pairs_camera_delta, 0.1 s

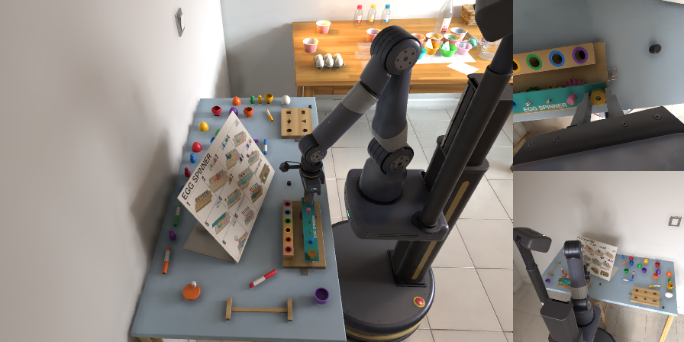R 177 93 1185, 5 71 70, -11 -69 71, 27. Base. Camera 957, -5 -71 -70

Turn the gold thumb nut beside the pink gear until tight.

position x=-1 y=+0 z=+0 rotation rx=+1.4 ry=+21.1 rz=+20.6 grip=-9 | base forward=+0 left=+0 turn_left=+0.0
